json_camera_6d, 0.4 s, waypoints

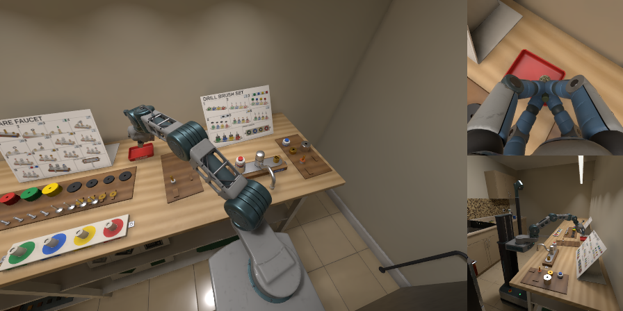R -484 -85 849, -46 27 85, 89 13 44, 3, tips 0 -11 156, 11 0 156, 0 12 157, -11 0 157. Base. Head -16 47. Camera 683, 0 -68 -73
{"arm": {"position": [-0.484, -0.085, 0.849], "rotation": [-0.008, -0.956, 0.295, 0.890, 0.128, 0.437], "gripper": 0.003, "thumb": [0.000, -0.011, 0.156], "index": [0.011, 0.000, 0.156], "middle": [0.000, 0.012, 0.157], "ring": [-0.011, 0.000, 0.157]}, "base": [0.000, 0.000, 0.000], "head": [-0.279, 0.821]}

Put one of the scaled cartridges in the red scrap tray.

{"arm": {"position": [-0.490, -0.088, 0.858], "rotation": [0.033, -0.953, 0.300, 0.884, 0.168, 0.436], "gripper": 0.000, "thumb": [0.000, 0.004, 0.148], "index": [-0.011, 0.001, 0.142], "middle": [0.001, -0.016, 0.138], "ring": [0.016, 0.001, 0.138]}, "base": [0.000, 0.000, 0.000], "head": [-0.277, 0.820]}
